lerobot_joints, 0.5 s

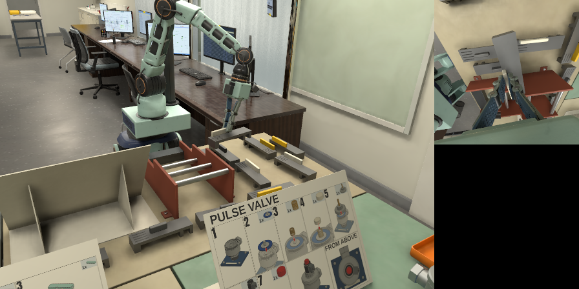R joints -16 18 24 108 -23 65 -47, 405 186 1034, 5 -27 -96, 99 15 1, 10. Torso joints 365. Base. Camera 1519 -496 1557, -79 45 -42, 49 87 2
{"j1.pos": -15.6, "j2.pos": 18.0, "j3.pos": 24.1, "j4.pos": 107.9, "j5.pos": -23.5, "j6.pos": 65.2, "j7.pos": -47.5, "grip.pos": 7, "t1.pos": 364.8, "forward.pos": 0.0, "left.pos": 0.0, "turn_left.pos": 0.0}

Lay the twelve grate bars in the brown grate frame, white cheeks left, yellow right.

{"j1.pos": -13.3, "j2.pos": 13.5, "j3.pos": 20.5, "j4.pos": 111.6, "j5.pos": -18.1, "j6.pos": 67.7, "j7.pos": -35.0, "grip.pos": 0, "t1.pos": 365.3, "forward.pos": -0.1, "left.pos": 0.0, "turn_left.pos": 0.0}
